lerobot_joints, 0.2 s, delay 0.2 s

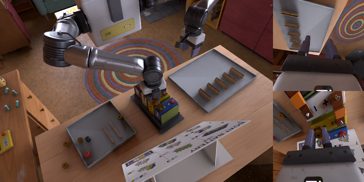R joints 113 17 -120 89 -67 70 73, 557 -63 149, 0 0 -100, 20 98 0, 22. L joints 111 48 -103 116 -76 87 -19, 457 206 208, 0 0 -100, -100 -9 0, 47. Torso joints 479. Base. Camera 954 -295 799, -57 23 -79, 48 87 -10
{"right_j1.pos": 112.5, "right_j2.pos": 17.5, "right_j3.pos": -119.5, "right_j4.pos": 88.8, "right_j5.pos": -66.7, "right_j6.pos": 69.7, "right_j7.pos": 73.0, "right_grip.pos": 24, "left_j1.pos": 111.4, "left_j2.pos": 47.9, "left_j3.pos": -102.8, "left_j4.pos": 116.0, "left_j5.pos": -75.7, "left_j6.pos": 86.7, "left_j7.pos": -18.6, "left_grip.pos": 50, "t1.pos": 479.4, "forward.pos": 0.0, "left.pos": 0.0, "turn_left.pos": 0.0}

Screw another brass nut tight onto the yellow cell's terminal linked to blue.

{"right_j1.pos": 115.5, "right_j2.pos": 15.6, "right_j3.pos": -124.3, "right_j4.pos": 88.7, "right_j5.pos": -62.5, "right_j6.pos": 66.3, "right_j7.pos": 103.2, "right_grip.pos": 0, "left_j1.pos": 111.5, "left_j2.pos": 47.9, "left_j3.pos": -102.7, "left_j4.pos": 116.0, "left_j5.pos": -75.7, "left_j6.pos": 86.8, "left_j7.pos": -18.7, "left_grip.pos": 50, "t1.pos": 479.1, "forward.pos": 0.1, "left.pos": 0.0, "turn_left.pos": 0.0}
